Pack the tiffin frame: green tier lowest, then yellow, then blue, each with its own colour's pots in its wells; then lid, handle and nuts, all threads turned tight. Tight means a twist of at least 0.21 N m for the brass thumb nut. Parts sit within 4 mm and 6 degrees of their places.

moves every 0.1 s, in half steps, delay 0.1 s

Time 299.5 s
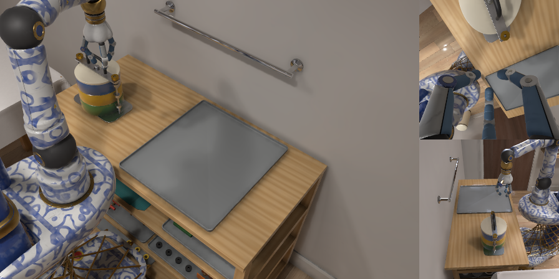C545 R421698534500600499599500490036t500474647i522513647m478513646e400623456

done
